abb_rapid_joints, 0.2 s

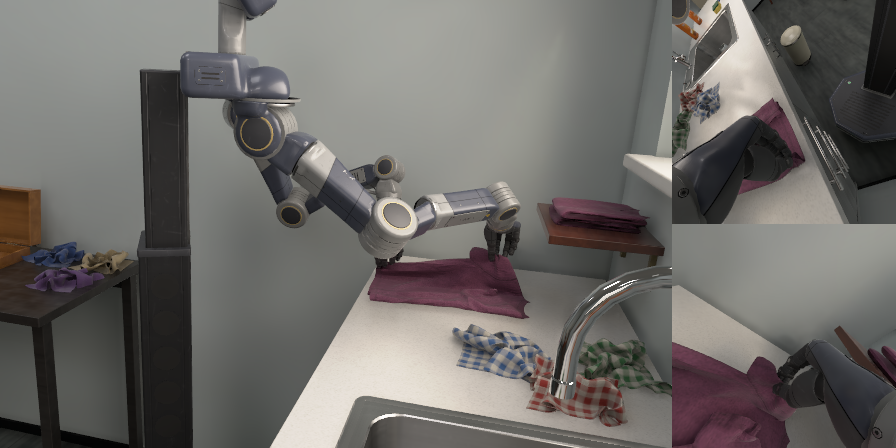R joints 28 59 -59 53 87 -54 -52, 667 -105 1013, 16 23 -96, 55 79 28, 0, tips 17 38 125, 22 53 126, 8 51 126, -13 47 122, -27 49 110. L joints 6 33 -37 88 43 -104 -69, 419 21 963, 13 21 -97, 34 91 24, 0, tips 15 -44 124, 19 -57 125, 5 -50 127, -12 -47 122, -27 -49 109. Torso joints 697. Base. Camera -73 -1368 1442, 25 93 -25, 97 -24 5
T_ROB_R: MoveAbsJ [27.9,59.1,-58.9,53.2,86.6,-53.7,-52.2], vmax, fine, tool0;
T_ROB_R: g_MoveTo 0.0;
T_ROB_R: Set_thumb [17.0,38.4,124.9];
T_ROB_R: Set_index [22.1,53.0,126.0];
T_ROB_R: Set_middle [8.4,51.2,126.1];
T_ROB_R: Set_ring [-12.7,46.8,121.8];
T_ROB_R: Set_little [-27.2,48.9,109.6];
T_ROB_L: MoveAbsJ [5.6,32.8,-36.8,87.6,43.1,-103.9,-69.4], vmax, fine, tool0;
T_ROB_L: g_MoveTo 0.0;
T_ROB_L: Set_thumb [15.1,-43.9,123.8];
T_ROB_L: Set_index [18.9,-56.6,124.7];
T_ROB_L: Set_middle [4.9,-50.0,127.2];
T_ROB_L: Set_ring [-12.5,-47.2,121.8];
T_ROB_L: Set_little [-27.4,-48.6,109.2];
Set_torso [696.7];
Set_base [0.0,0.0,0.0];

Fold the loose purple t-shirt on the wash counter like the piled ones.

T_ROB_R: MoveAbsJ [31.3,55.2,-54.3,51.4,93.6,-58.1,-66.3], vmax, fine, tool0;
T_ROB_R: Set_thumb [21.3,79.8,100.4];
T_ROB_R: Set_index [18.6,29.4,113.9];
T_ROB_R: Set_middle [4.7,37.8,118.6];
T_ROB_R: Set_ring [-12.7,46.6,121.8];
T_ROB_R: Set_little [-27.2,48.8,109.6];
T_ROB_L: MoveAbsJ [1.9,35.3,-39.0,85.4,41.3,-105.2,-67.4], vmax, fine, tool0;
T_ROB_L: Set_thumb [21.1,-80.6,101.6];
T_ROB_L: Set_index [19.8,-37.8,116.2];
T_ROB_L: Set_middle [4.9,-35.7,119.4];
T_ROB_L: Set_ring [-12.4,-47.2,121.5];
T_ROB_L: Set_little [-27.2,-49.0,109.2];
Set_base [0.0,0.1,0.0];
